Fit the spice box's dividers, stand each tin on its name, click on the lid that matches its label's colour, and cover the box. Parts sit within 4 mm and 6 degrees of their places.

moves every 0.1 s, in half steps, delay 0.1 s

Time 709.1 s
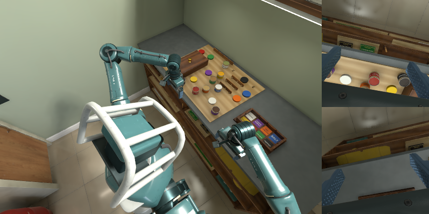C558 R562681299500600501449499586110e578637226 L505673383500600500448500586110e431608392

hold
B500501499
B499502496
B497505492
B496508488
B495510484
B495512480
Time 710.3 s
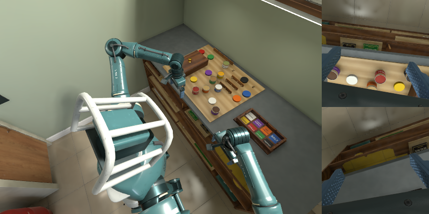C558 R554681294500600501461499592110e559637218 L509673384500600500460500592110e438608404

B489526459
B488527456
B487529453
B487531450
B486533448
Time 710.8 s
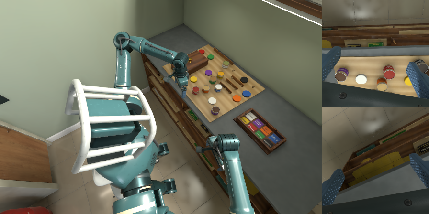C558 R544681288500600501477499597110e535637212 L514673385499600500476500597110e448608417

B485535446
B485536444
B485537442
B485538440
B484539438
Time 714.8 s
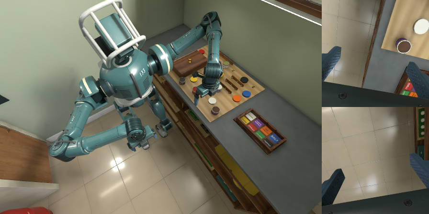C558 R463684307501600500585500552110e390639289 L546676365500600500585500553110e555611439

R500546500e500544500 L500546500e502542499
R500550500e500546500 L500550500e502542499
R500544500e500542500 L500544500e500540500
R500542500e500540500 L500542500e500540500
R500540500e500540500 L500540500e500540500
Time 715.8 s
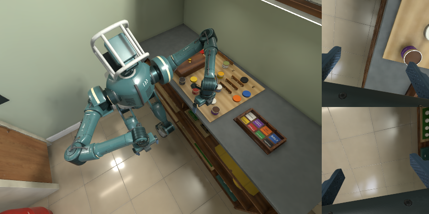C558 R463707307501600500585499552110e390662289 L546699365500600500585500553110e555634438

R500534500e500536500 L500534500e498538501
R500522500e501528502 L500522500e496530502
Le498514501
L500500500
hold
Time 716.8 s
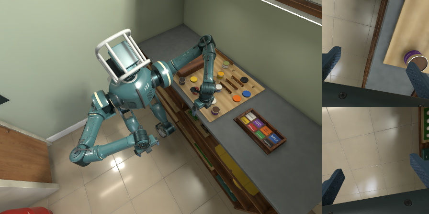C558 R464712307501600500585500552110e390668289 L547704365500600500585500553110e554638438

Le472458494
L500500500500500500460e469458493
R497502499 L507500512500500500460e480476508
R491502499 L519500531500500500460e495504535
R483504500 L533504560500500500460
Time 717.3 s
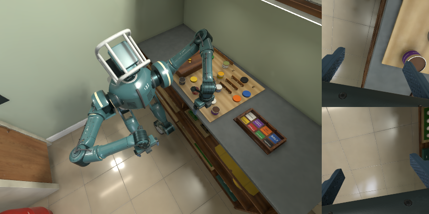C558 R463712307501600500585499552110e389668289 L548704368500600500585500553089e548631441

R475504502 L548506586500500500460
R468506500 L554504597500500500460
R462508498 L550506592501500497460
R458510498 L549508588501500497468e477542576
R452510498 L548506593e454506566
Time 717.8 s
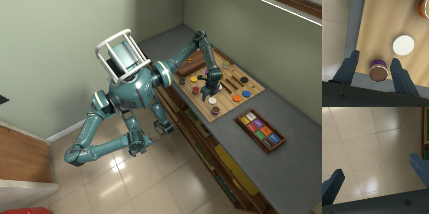C558 R453714306501600500585499552110e380670290 L562706392500600499585501552044e548648466

R444512499 L551504600504500498500e441490563
R433514499 L554506607e442496558
R423516497 L557506615503500497500
R417516497 L557506619
R412516497499500503500 L556506622503500497500
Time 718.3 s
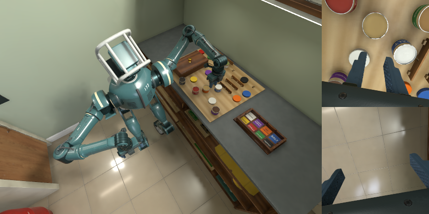C558 R432719306501600500585499552110e359674296 L578708424501600500586499552030e532647482

R410518497 L555506620503500497500
R409518498 L554506623503500497500
R408518496 L552506623505500496500
R409518498 L550506624504500494500
R413518499 L550506624504500494500
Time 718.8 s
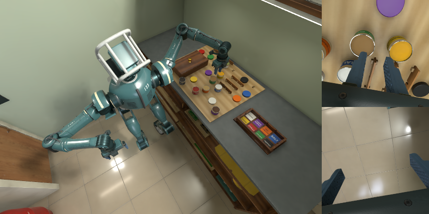C558 R409723305501600500585499552110e334678314 L591710454503600501586496551030e523648488

R417516497 L548506625505500496500
R421514497501500502500 L547506626505500496500
R428514499 L545506626504500494500
R435512500e467508567 L545506626504500494500
R444510499e476512559 L543506627506500493500e511516495
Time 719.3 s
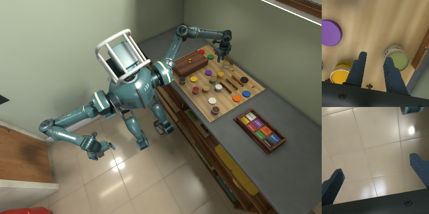C558 R389728305502600500585499552110e320680337 L603712487507600503586492551030e524654490

R452508498501500502500 L540504624506502493500e532526494
R462508498 L537502619506500493500e542532487
R474508500 L530506596
R483504500 L519502568505500496500
R491502499 L511500537
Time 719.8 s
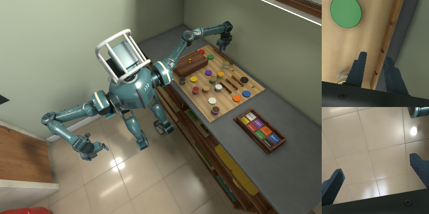C558 R379730305501600500585499552110e317682347 L612714515511599506586487549030e535662486

L504498516
L502498504
hold
hold
hold
L506518504500500500490
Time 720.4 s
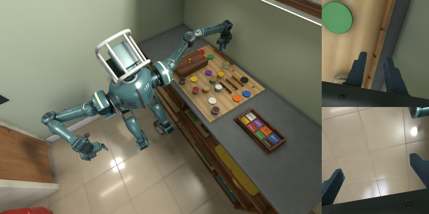C558 R379730305501600500585499552110e317682347 L612714516512599507586486550030e535662486

L511536506
L513546506
L510548504499502498500
L508548503
L503542501500500500500
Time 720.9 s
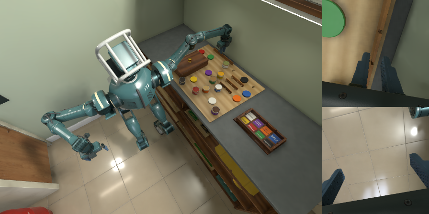C558 R379730305501600500585499552110e317682347 L615726517513599507586486549020e539669485

L500530500
L500518500500500500480
L500508500
hold
hold
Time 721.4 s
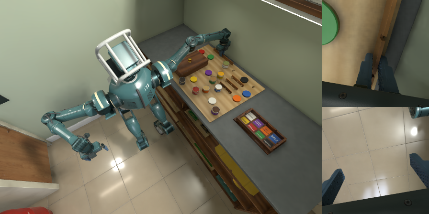C558 R379730305501600500585499552110e317682347 L615730517512599507586486549005e539671485

hold
hold
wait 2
L500478500
L500452500
L498434501
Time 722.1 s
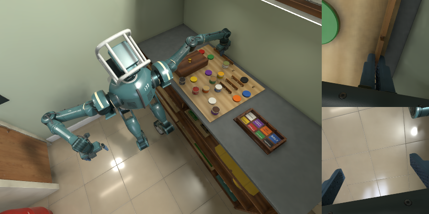C558 R379730305501600500585499552110e317682347 L615727517512599507586486549004e539669484

L499430498
L500434489
L500446474
L497466439499500503500e477462507
L495484403e468460513
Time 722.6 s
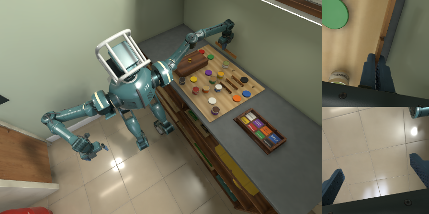C558 R379730305501600500585499552110e317682347 L615710513512599507586486549004e537660484

L493494382497500503500e473466509
L492500369495498504500
L492502367495498504500
L492502367497500503500
L493500367495500504500
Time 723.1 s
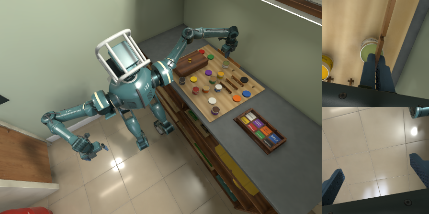C558 R379730305501600500585499552110e317681347 L613709480509599505586490550004e533653484

L493502365496500506500
L493502365496500506500
L493502367
L494500369497498503500
L492500369497498503500
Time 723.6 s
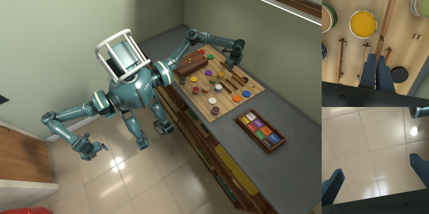C558 R379730305501600500585499552110e317681347 L610709439505600503586494551004e543656476

L493502376497500503500
L495502381497502503500
L496500400497500503500e558602442
L497502424496498502500e551620434
L499500434496498502500e541600430
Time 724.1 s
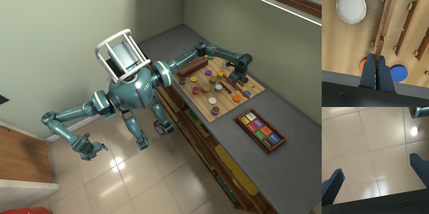C558 R379730304501600500585499552110e317682347 L609710412502600501586498551004e559679461

L498500432e529550434
L496504431500500500500e524520441
L496514441e516512455
L499524461498500501500
L501530480
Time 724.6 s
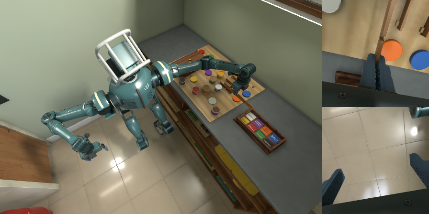C558 R379730304501600500585499552110e317681347 L608713394500600500586499552004e564687447

L500522494
hold
hold
hold
B506500500
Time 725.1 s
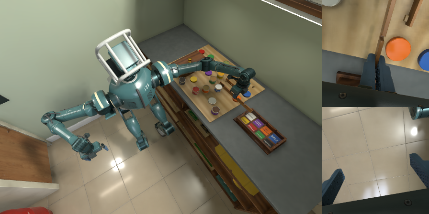C558 R379730305501600500585499552110e317681347 L608715393500600500586500552004e564688448

B518500500
L501502497501500502500 B532500499
B544500499
B553500499
L500500500 B558500499
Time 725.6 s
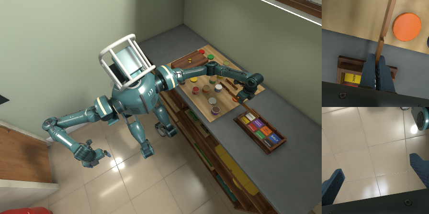C558 R390730286501600500585499552110e326681331 L619715374500600500586500552004e573688431

B560500499
B559500499
B554500499
B546500499
B536500499
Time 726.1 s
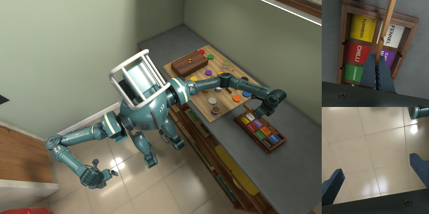C558 R404730262501600500586499552110e342681305 L633716350500600500586500551004e589688404

B523500500
B510500500
hold
hold
hold
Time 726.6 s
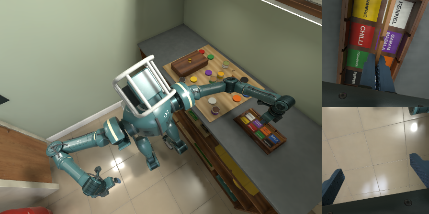C558 R407730257501600500586499552110e345681300 L636715344500600500586500551004e593688399

hold
hold
L497518497
L494534496497500499500
L495532498
L497522497
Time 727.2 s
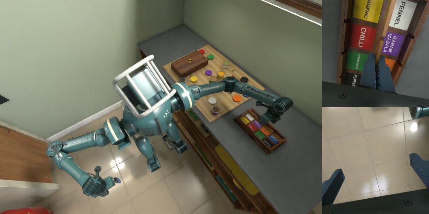C558 R407730257501600500586499552110e345681300 L635720344500600499586500551004e592688402

L499512498
L500504500
hold
hold
L500504500
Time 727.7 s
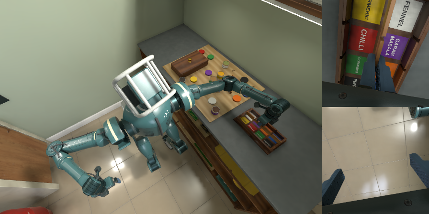C558 R407730257501600500586499552110e345681300 L635722344500600499586500551004e592688402

L500508500
L501506502
L499504503
L499504503500502500500
L500506500503502501500
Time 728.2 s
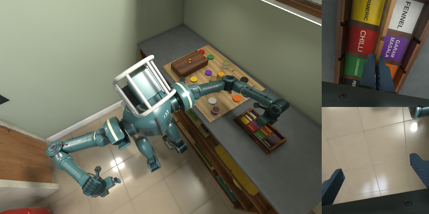C558 R407730257501600500586499552110e345681300 L635724344500600499586500551004e591688403

hold
L500504500500500500500
hold
hold
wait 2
L500512500
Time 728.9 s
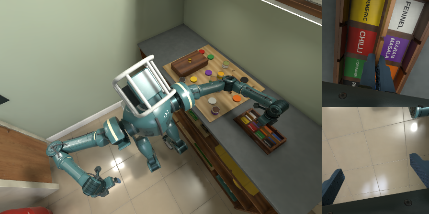C558 R407730257501600500586499552110e345681300 L635725344500600500586500551004e592688403

L500524500
L500528500
L498524501
L498514501
hold
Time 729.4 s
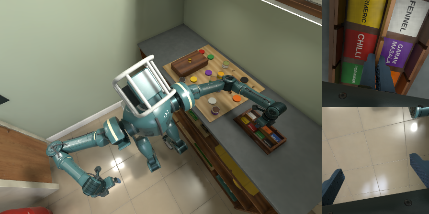C558 R407730257501600500586499552110e345681300 L635730344500600500586500551004e591688404

hold
L500502500500500500514
hold
L500500500
hold
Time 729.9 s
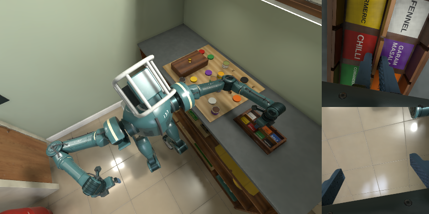C558 R407730257501600500586499552110e345681300 L635731344500600500586500551018e591689404

L500494500
L499480503
L499464507500500500497
L499458518
L497460536
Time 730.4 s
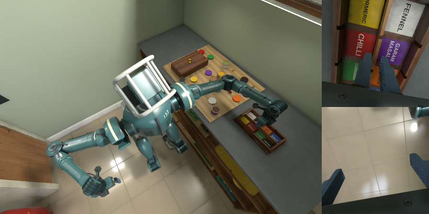C558 R407730257501600500586499552110e345681300 L635724346500600500586500551015e591687405

L493470568
L490480597
L488486613e439388585
L488490619
L489492623
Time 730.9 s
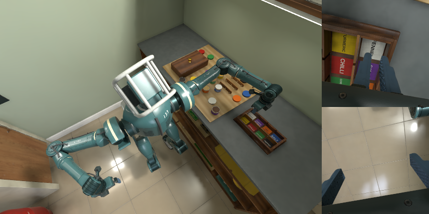C558 R407730257501600500586499552110e345681300 L633719372501600500586500551015e578663424

L489492623501500502500
L489492621
L489494621
L488492624
L488492624
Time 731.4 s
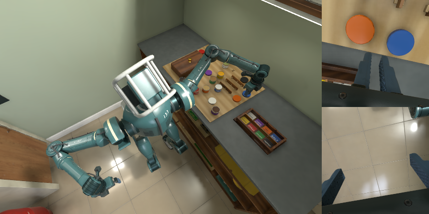C558 R407730257501600500586499552110e345681300 L630716406500600500586500551015e561653437

L489492621
L491492620502498499500
L490492614
L490494603
L493496578
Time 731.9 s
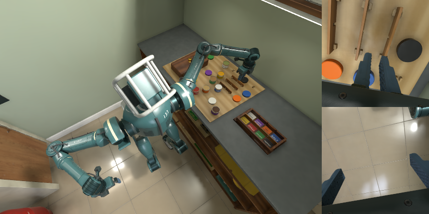C558 R407730257501600500586499552110e345681300 L627714440500600500586500551015e552653442

L494496550
L497498525
hold
hold
hold
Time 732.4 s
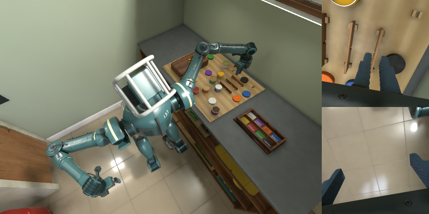C558 R407730257501600500586499552110e345681300 L626714445500600500586500551015e551654443

L504524498500502500500
L507546497
L507550497500502500500
L504546498500502500500
L502540499
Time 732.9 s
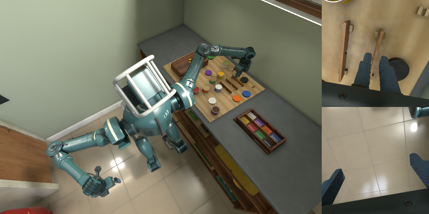C558 R407730257501600500586499552110e345681300 L627724444500600500587500550015e553658444

L500536500
L500528500
L499520498500500500485
L500510500
L500504500
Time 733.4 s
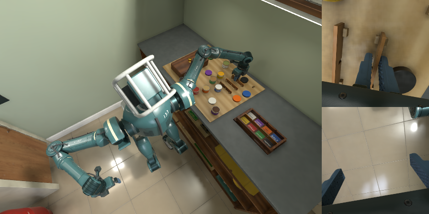C558 R407730257501600500586499552110e345681300 L628731444500600500587500550005e554660444

hold
hold
hold
L500478500
L499456498
L500442496
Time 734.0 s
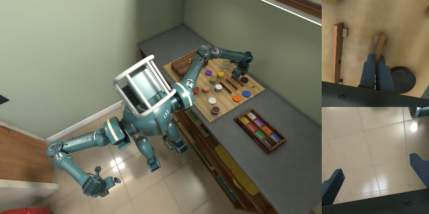C558 R407730257501600500586499552110e345681300 L627726444500600500587500550004e553659444

L502440488500496500500
L507448474500490500500e502472488
L511460452500484500500
L519478419500472500500
L526494393498462501500
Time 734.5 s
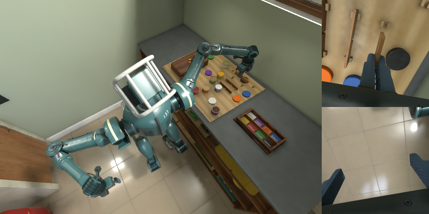C558 R407730257501600500586499552110e345681300 L629714436500600500581500558004e555652440

L529500380498460501500
L530500376498458501500
L529500374500456500500
L528502377500456500500
L528502377500458500500
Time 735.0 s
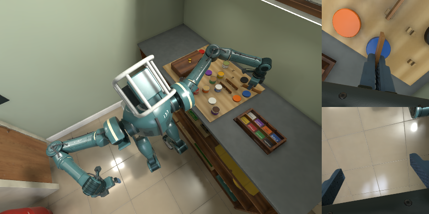C558 R407730257501600500586499552110e345681300 L637714402500600501552500585004e570653430

L528500378497458499500
L525500391497462499500
L522500405499468498500e555578454
L521502418499470498500e557616449
L519510434497474499500e544616439
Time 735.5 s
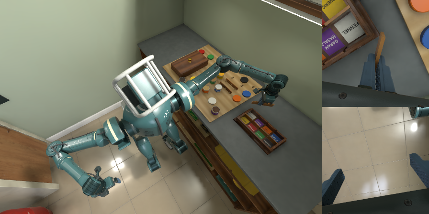C558 R407730257501600500586499552110e345682300 L643715372500600501519499598004e586673416

L514518449500482500500
L506526472500492500500
L502524488
L501514497
L502504499500500500500
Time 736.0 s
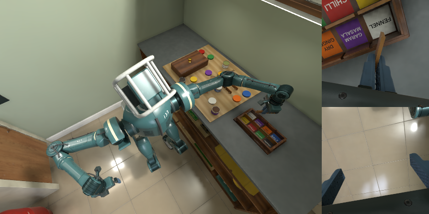C558 R407730257501600500586499552110e345682300 L645720363500600500508500600004e589684409

L500500500
hold
hold
L488500492500488500500
L474502483500476500500
L456502470500462500500
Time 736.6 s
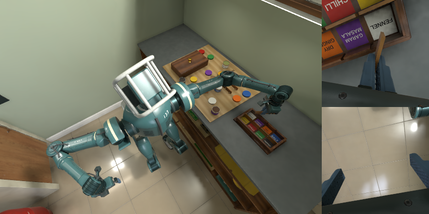C558 R407730257501600500586499552110e345682300 L643720361500600500499500600004e589683411

L442502463498450501500
L437502461498444501500
L439500462499446503500
L456500470499460503500
L471502482498474501500
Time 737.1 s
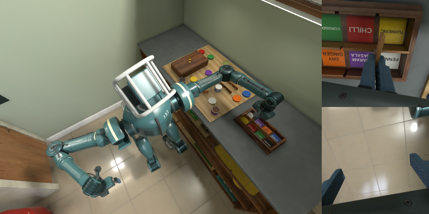C558 R407730257501600500586499552110e345682300 L628721352500600500455500589004e587677414

L485500491500486500500
hold
hold
hold
L501510502501500497500
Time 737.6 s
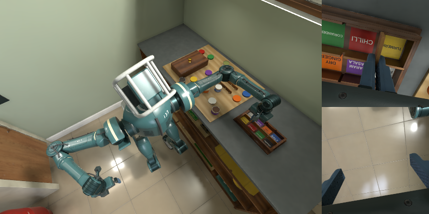C558 R407730257501600500586499552110e345682300 L626721351500600500449500586004e587677414

L503516503
L503514503501500497500
L503508501
L499504498
L497504497
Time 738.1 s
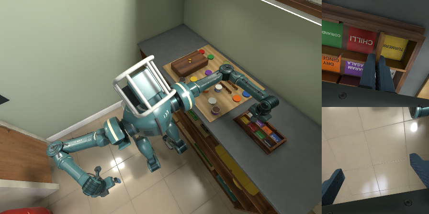C558 R407730257501600500586499552110e345682300 L626724351502600501449500586004e587676415

L497504499499500503500
L500506500497500503500
hold
hold
hold
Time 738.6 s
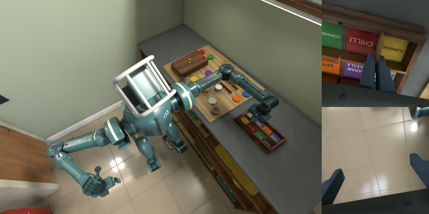C558 R407730257501600500586499552110e345682300 L626725351500600500449500586004e586675415

L500514500
L500526500
L500528500501500502500
L499524498
L500516500
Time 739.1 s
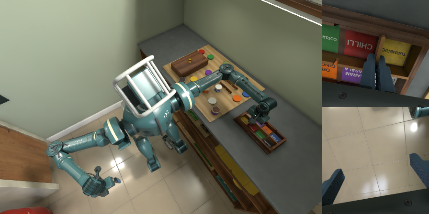C558 R407730257501600500586499552110e345682300 L626730351500600500449500586004e587675415

hold
L500502500
hold
L500502500498500501514
hold
hold
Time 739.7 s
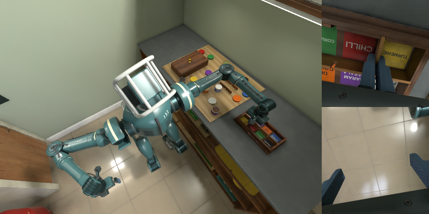C558 R407730257501600500586499552110e345682300 L626731351500600500449500586010e586675415

hold
L500494500
L499480503
L499462507500496500497
L497454520500488500500e488464513
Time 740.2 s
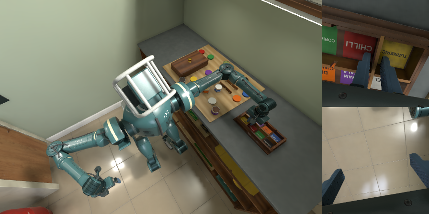C558 R407730257501600500586499552110e345682300 L626728351500600500449500586018e586673416

L498458538500478500500e477438522
L494468569501458502500
L489480601501440502500
L488484619500430500500
L488488624500428500500
